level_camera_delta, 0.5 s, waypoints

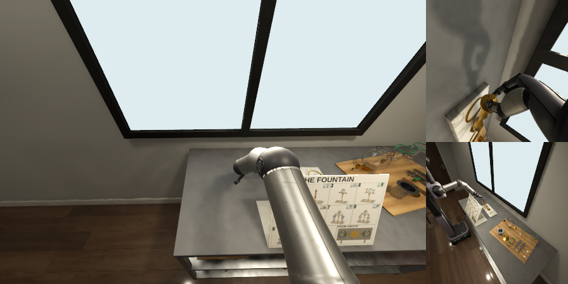R 251 618 478, 79 61 -7, -2 13 99, 4, tips 13 28 104, 13 50 104, 6 38 52, -8 36 47. Base. Head 0 41. Camera 688, 0 66 75, 100 0 0

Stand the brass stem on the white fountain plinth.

R551392500539525537496t503524490i505476488m500500500r500500500 B500500500
